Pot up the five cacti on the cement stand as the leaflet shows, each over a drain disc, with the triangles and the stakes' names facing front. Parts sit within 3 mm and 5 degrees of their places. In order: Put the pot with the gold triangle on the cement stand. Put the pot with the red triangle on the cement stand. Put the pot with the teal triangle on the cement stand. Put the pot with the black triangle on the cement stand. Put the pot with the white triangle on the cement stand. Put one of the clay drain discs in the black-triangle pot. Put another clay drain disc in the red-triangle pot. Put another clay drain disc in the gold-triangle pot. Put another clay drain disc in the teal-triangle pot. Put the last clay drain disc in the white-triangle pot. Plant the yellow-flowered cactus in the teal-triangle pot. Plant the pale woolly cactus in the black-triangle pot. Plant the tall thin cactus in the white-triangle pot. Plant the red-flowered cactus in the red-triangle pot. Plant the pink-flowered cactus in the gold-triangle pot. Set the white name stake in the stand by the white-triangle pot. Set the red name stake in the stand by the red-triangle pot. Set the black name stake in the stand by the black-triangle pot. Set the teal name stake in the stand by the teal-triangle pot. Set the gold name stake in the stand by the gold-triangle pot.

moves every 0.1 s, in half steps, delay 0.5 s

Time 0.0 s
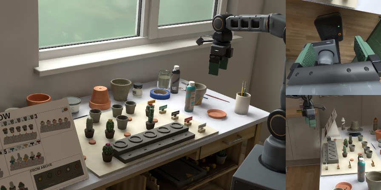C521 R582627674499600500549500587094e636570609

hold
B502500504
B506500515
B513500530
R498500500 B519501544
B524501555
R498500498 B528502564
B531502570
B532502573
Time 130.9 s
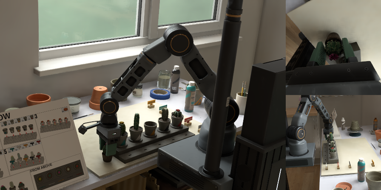C521 R478698621500600500447500585038e535586626

R503410505
R507400507
R510398512
R517400517
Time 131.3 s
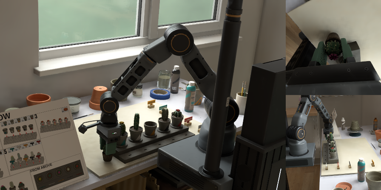C521 R478696621500600500447500585036e536585626

R522404524500502500500
R530412534
R539426544500502500500
R551456556500504498500
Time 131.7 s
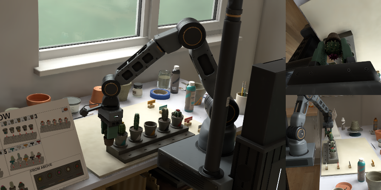C521 R479675623500600500447500585036e550577628

R562484564500504498500
R566502571500504498500
R570508574500506500500
R570516574500506500500
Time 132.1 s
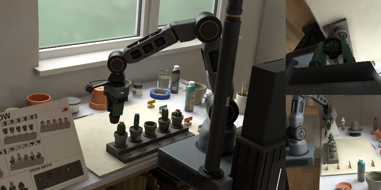C521 R485655629499600500448500585036e565572630

R568526573500504498500
R566540571502504498500
R559552566502504500500
R550564552
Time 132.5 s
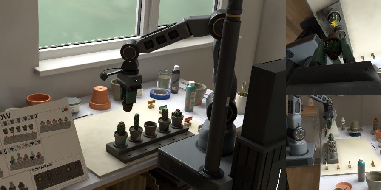C521 R498652643500600499451500587036e577570631

R536572537500502498500
R519560520
R507544507
R504524503
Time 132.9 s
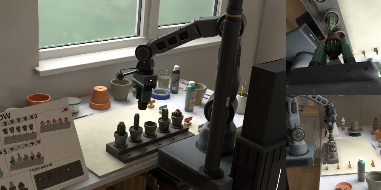C521 R510657657500600499453501588036e581570630

hold
hold
hold
hold
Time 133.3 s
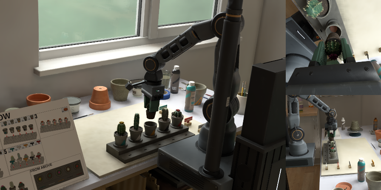C521 R518672665500600499455501589036e576570634

hold
R500504498
R501512496
R502530498
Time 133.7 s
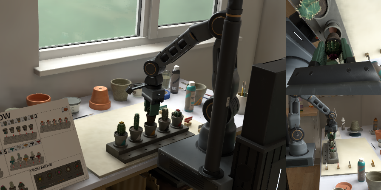C521 R518674666500600500455500589036e576570634

R502544500
R500542500
R500532498
R500520498
R500514500
hold
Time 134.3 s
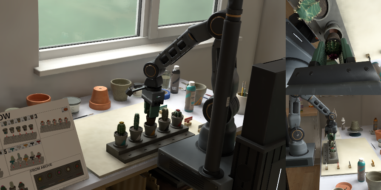C521 R518678665500600500455500589036e572571636

R500502500
hold
hold
R500502500500500500511
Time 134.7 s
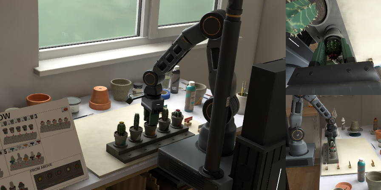C521 R518685665500600500455500589036e568572638

hold
hold
hold
hold
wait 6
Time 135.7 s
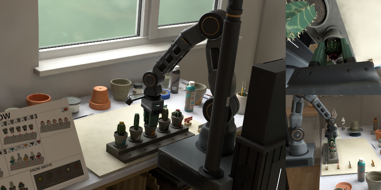C521 R518685665500600500455500589036e567572638

hold
R500478500
R500458500
R502446500
R500444502
R498456502
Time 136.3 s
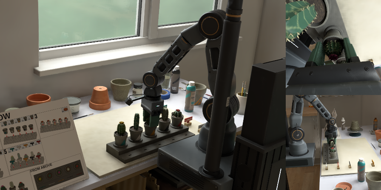C521 R518685665500600500455500589047e567572638

R500472500
R500488500
hold
hold
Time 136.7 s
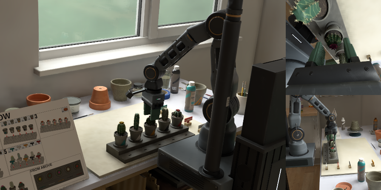C521 R518675665500600500455500589047e575570634

hold
hold
B496500499
B483500499
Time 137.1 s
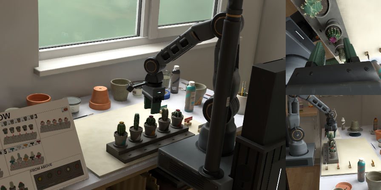C521 R518671665500600500455500589047e578570633

B469500500
B461500502
B464500502
B476500501
R498500502
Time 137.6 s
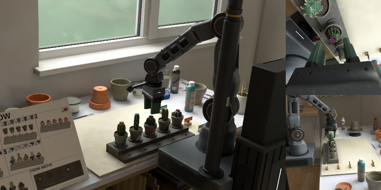C521 R519671665500600500455500589047e578570632

hold
hold
hold
R504488513500504500518 B500500500
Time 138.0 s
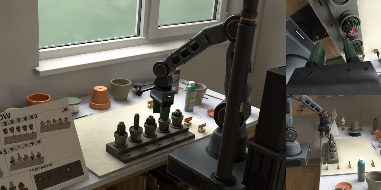C521 R529671653500600500455500589047e589570620

R508480532500512500500
R521482555500522500500
R529490572500532502500
R537500578500542502500
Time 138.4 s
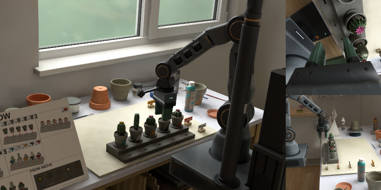C521 R530671652500600500455500589047e589570620

R543506575500548500500
R546510571502548500500
R551512568502550500500
R558514561502552500500
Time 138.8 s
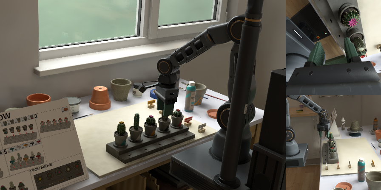C521 R532668658500600500463500593055e590570620

R561516554500552500500
R566520549500552500500
R569524545502552500500
R572528538502548500500
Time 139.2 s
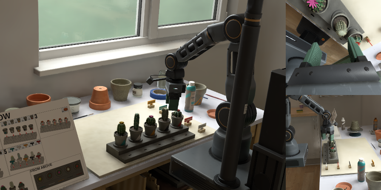C521 R542669677498600500500500600065e587571625

R575534534502546500500
R576542528502542500500
R576550520502536498500
R565560514500528498500
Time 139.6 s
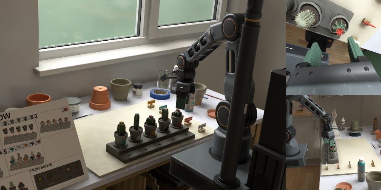C521 R555673689497600500538501593065e587571630

R549566509500520500500
R530558503
R512542500
R500520500
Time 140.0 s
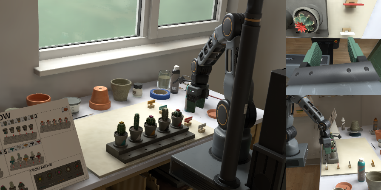C521 R569679695497600502563501577065e588572635

R500506500
hold
R500500500500502500500
hold
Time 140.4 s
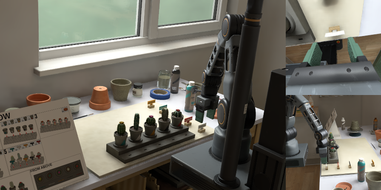C521 R580693698497600502574501567065e589576647

hold
hold
hold
hold
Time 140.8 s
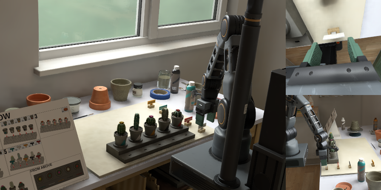C521 R580695698497600502574501567065e589576647

R498500498
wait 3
R501508506
R502516511
R500524510
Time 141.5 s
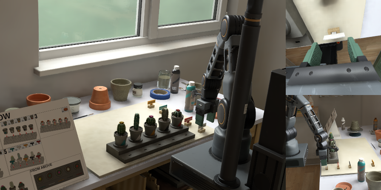C521 R580695697497600502575501566065e589576647

R499528504
R500524500
R500516500
R500508500
hold
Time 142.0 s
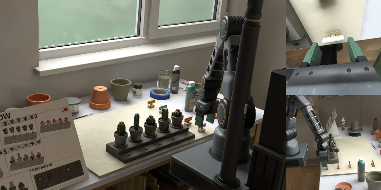C521 R580698699497600502575501566065e589578651

hold
R500500500500500500460
R500500500500498500460
R500500500500498500460
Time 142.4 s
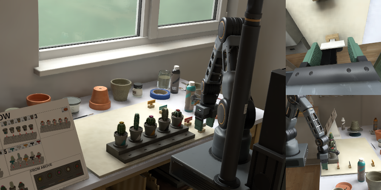C521 R580702699497600502575501566065e588580654

hold
R500500500500502500460
R500500500500502500460
R500500500500500500490
R500500500500500500490
R500496500500500500490
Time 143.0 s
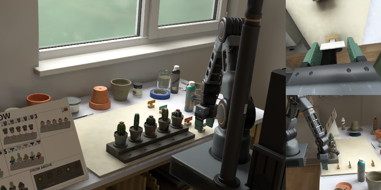C521 R580702699497600502574501567055e588580654

R500478500
R498456500
R492430499
R482412497
R465408494
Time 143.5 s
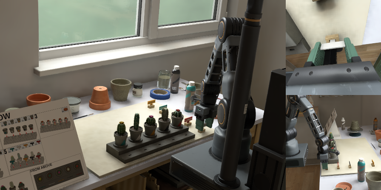C521 R580702699497600502575501566051e588580654

R447412490
R432422484500500500500
R423434476
R417446467
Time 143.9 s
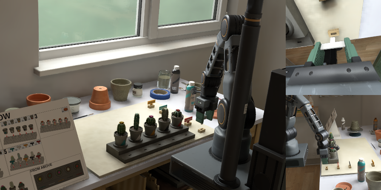C521 R578688699497600503575500566051e589574642

R413456462
R411466453
R412476445
R416486438500500500500
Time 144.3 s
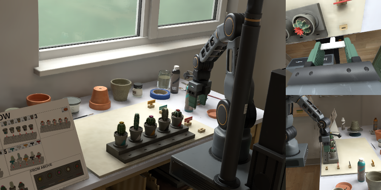C521 R565670695498600503575500566051e589571629

R417496432
R422506427
R429512422
R438522418
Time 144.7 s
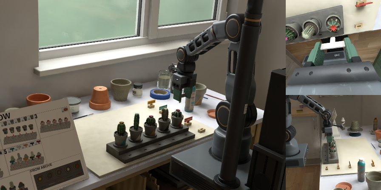C521 R546663685498600503575500567051e589570623

R444532415
R450544416
R458554417
R467566423
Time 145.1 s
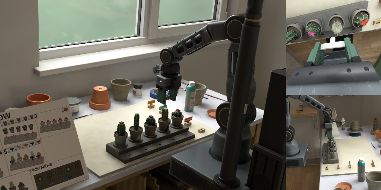C521 R530663669498600504575499566051e588570622

R476576431
R485584447
R490582464
R495568481
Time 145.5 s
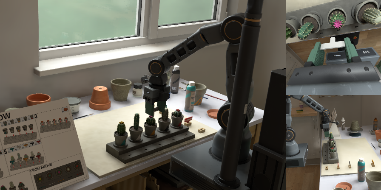C521 R519672651498600503575499566051e582571622

R499548492
R500524498
hold
hold
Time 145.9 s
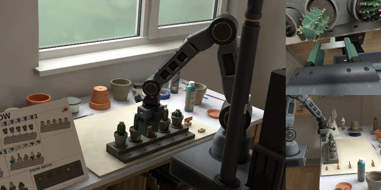C521 R515688639498600503575499566051e569574624

hold
R502502502
R504506503500498500500
R502508502
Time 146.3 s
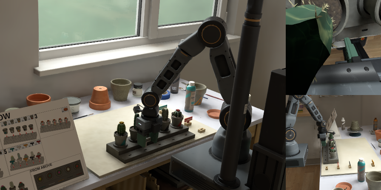C521 R515695638498600503575500566051e564576625

R500508500
hold
hold
hold
R500506500
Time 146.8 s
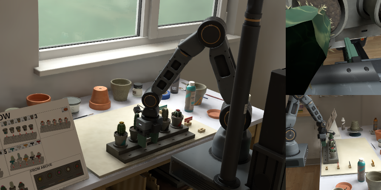C521 R516696638498600503574500567051e563576625

R500512500
R500516500
R500516500
R500514500
R500510500
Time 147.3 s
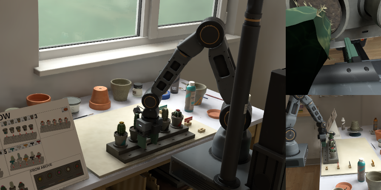C521 R516697638498600503574500567051e562577625

hold
hold
R500500500500500500510
hold
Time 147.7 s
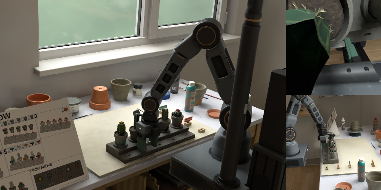C521 R516700638498600503574500567051e560578626

hold
hold
hold
hold
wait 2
